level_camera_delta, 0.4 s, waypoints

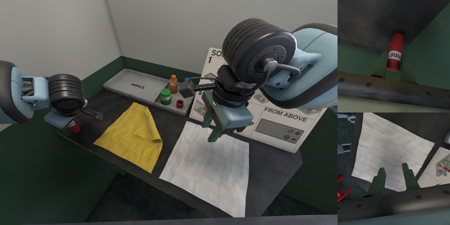R 110 284 183, -6 100 -1, -18 0 98, 36. L -375 371 277, -56 81 16, -28 -1 -96, 24. Base. Camera 431, 0 75 66, 100 0 0

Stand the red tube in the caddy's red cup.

R500500500500500500499 L519440506501501500490 B500500500
